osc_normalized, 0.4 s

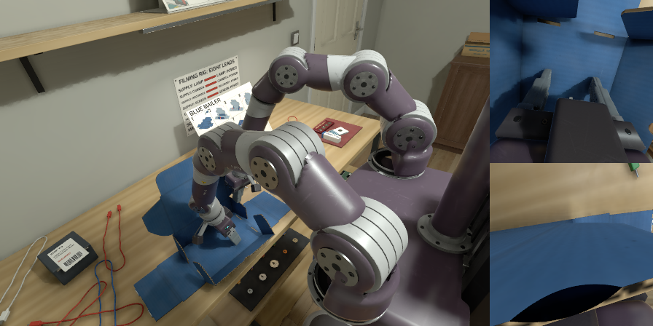R 499 -66 91, 22 6 -97, -21 -97 -11, 0. L 467 35 18, -7 -30 -95, -98 21 0, 65. Base. Camera 24 469 751, 50 -64 -58, -82 -56 -9

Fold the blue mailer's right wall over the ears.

[-0.014, 0.001, -0.009, 0.004, -0.002, 0.002, 1.00, 0.000, 0.000, 0.000, 0.000, 0.000, 0.000, -0.40, 0.000, 0.000, 0.000]
